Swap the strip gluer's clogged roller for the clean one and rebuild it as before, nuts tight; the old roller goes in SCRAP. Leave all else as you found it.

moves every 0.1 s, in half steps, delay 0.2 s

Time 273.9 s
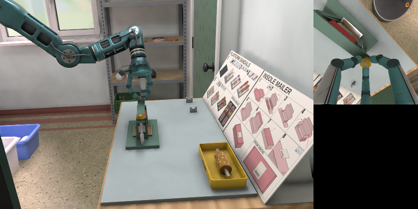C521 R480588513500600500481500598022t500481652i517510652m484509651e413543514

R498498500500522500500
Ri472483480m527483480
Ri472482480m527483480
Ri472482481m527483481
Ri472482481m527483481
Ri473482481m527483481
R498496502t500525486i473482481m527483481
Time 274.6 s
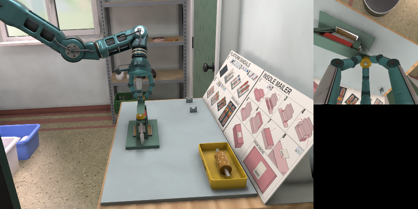C521 R480588513500600500506500600022t500481652i517510652m484509651e417538515

Ri473482481m527483481
Ri473482481m527483481
Ri473482481m527483481
Ri473482481m527482481
Rt500521489i477485485m522485485
Rt500507497i492495496m508495496
Rt500499500i501500500m499500500
Rt500499500
Rt500499500i501501500m499501500
Rt500499500i502501500m499501500
R500500500500492500500t500496500i504503500m496503500
R500500500500458500500t500495499m495503500
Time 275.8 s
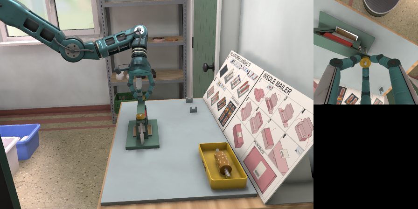C521 R480588513500600500506500600027t500477653i519511652m482511652e417538515

R500500500500422500500
R498500500500402500500t500498500i502501500
R498500498500396500500
R498500498500396500500
R500500498500396500500
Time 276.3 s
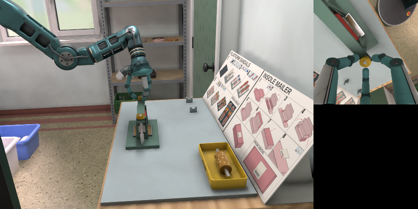C521 R480588514499600500452500588037t500472652i523513652m477513652e411545514

R500500498500396500500
R500500498500402500500
R500500498500438498500
hold
R498500500502496500500
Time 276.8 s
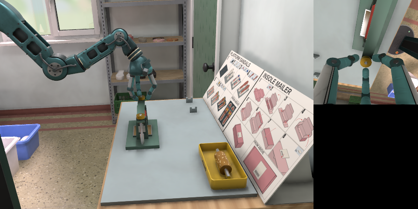C521 R480588513500600500401500517038t500472652i523514652m476514652e402553507

hold
hold
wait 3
R502502500
hold
hold
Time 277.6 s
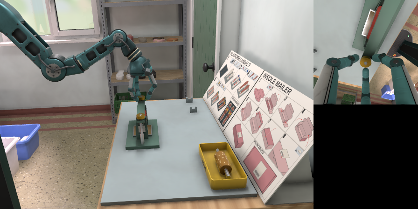C521 R479588513500600500401500513038t500472652i523514652m476514652e401554506

hold
R500498498498502500500t500505500i496498500m504498500
hold
R500498498t500505500m504498500
Rt500505500i496498500m504498500
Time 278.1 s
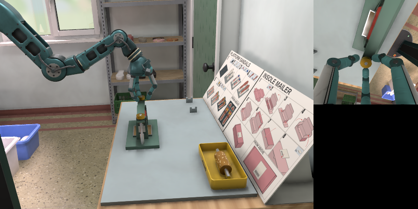C521 R480588513500600500401500514034t500475652i522513652m478513652e401553506

Rt500505500i496498500m504498500
R500500500500506500500t500505500m499500500
R500500500500540500500t500502499i498499499m503498499
R500500500500578500500t500506497i492495496m509495496
R498500500500596500500t500508496i489494495m513493494
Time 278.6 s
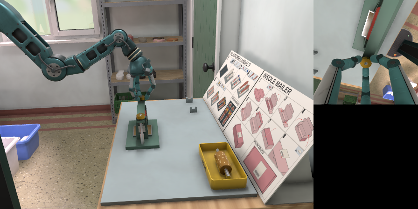C521 R480588513500600500402500518026t500480653i519511653m480512653e401553506

R500500502498600500500i489494495
R500500502498602500500t500509495i488494494m513492493
R500498500500596498500t500511495i487493493m514492493
R500498500500560498500i486492493
R500498500500522500500
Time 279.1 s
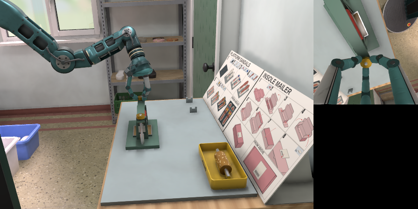C521 R480588513500600500450500587024t500481652i518510652m482511652e408548512

Rt500507497i491495495m510494495
R500498500500500500500
Rt500510496i488493494m513492494
Rt500517491i478488487m522487487
R500498500500506500500t500523487i471483480m529483480
R500498500500524500500t500523487
